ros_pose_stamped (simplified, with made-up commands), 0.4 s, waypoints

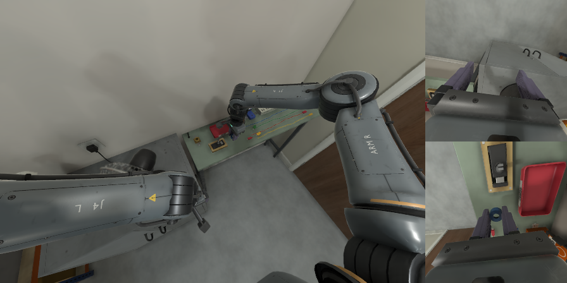R 558 -320 69, 0 0 -100, 100 6 0, 27. L 321 5 136, 0 0 -100, 0 100 0, 94. Camera 221 -30 716, 47 -23 -85, -44 -90 0
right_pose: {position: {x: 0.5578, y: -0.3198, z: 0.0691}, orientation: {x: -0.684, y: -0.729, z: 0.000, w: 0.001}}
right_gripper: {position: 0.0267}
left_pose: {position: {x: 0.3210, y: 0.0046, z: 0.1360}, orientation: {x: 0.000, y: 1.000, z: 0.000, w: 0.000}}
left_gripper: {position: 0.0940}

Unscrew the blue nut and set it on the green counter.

right_pose: {position: {x: 0.5545, y: -0.3341, z: 0.0183}, orientation: {x: -0.789, y: -0.615, z: -0.001, w: 0.000}}
right_gripper: {position: 0.0000}
left_pose: {position: {x: 0.3211, y: 0.0054, z: 0.1364}, orientation: {x: 0.000, y: 1.000, z: 0.000, w: 0.000}}
